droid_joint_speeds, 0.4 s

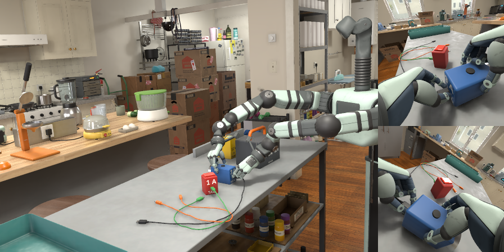R joints 102 20 39 48 3 -40 -45, 676 -141 56, -15 29 -95, 85 53 3, 40, tips 10 -2 104, 12 64 105, 5 37 53, -9 36 46. L joints 88 -1 80 68 53 41 22, 631 -88 36, 36 -55 -75, -79 -61 6, 4, tips 12 -27 104, 15 -50 105, 6 -38 53, -8 -36 47. Torso joints 690. Base. Camera 1226 1292 573, -27 -94 -20, -95 29 -7

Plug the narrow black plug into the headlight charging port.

[0.00, 0.00, 0.00, 0.00, 0.00, 0.00, 0.00, 0.38, 0.002, -0.019, -0.001, 0.000, 0.025, 0.000, -0.001, 0.000, 0.004, 0.000, 0.000, 0.006, 0.00, 0.00, 0.00, 0.00, 0.00, 0.00, 0.00, 0.83, 0.000, 0.023, 0.001, 0.000, -0.023, 0.000, 0.000, 0.003, 0.007, 0.000, 0.003, 0.005, 0.000, 0.000, 0.000, 0.000]
